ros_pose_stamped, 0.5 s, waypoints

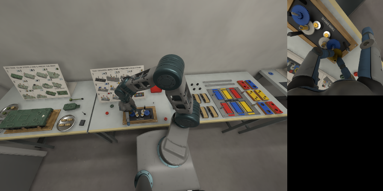R 353 251 76, 0 0 -100, -1 100 0, 15, tips 0 -17 156, 106 0 152, 0 17 156, -99 0 155. Base. Camera 12 158 754, 58 -4 -82, -7 -100 0
pose: {position: {x: 0.3533, y: 0.2513, z: 0.0759}, orientation: {x: -0.007, y: 1.000, z: -0.001, w: 0.001}}
gripper: {position: 0.0148}
thumb: {thumb_x: 0.0000, thumb_y: -0.0167, thumb_z: 0.1565}
index: {index_x: 0.1063, index_y: 0.0000, index_z: 0.1517}
middle: {middle_x: 0.0000, middle_y: 0.0171, middle_z: 0.1564}
ring: {ring_x: -0.0991, ring_y: 0.0000, ring_z: 0.1546}
base: {forward: 0.0000, left: 0.0000, turn_left: 0.000}

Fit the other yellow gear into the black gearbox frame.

pose: {position: {x: 0.3606, y: 0.2404, z: 0.1507}, orientation: {x: -0.007, y: 1.000, z: -0.001, w: 0.001}}
gripper: {position: 0.0174}
thumb: {thumb_x: 0.0000, thumb_y: -0.0187, thumb_z: 0.1575}
index: {index_x: 0.1183, index_y: 0.0000, index_z: 0.1427}
middle: {middle_x: 0.0000, middle_y: 0.0171, middle_z: 0.1566}
ring: {ring_x: -0.1198, ring_y: 0.0000, ring_z: 0.1418}
